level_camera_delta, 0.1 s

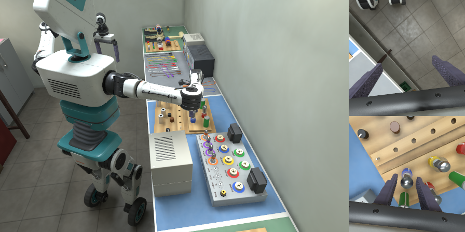R 106 821 1006, 0 100 0, 53 0 85, 47. L -456 633 1377, 0 100 0, -93 0 37, 128. Base. Camera 916, -1 64 77, 100 1 0

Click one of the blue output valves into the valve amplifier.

R500508500501512500500 B500500500
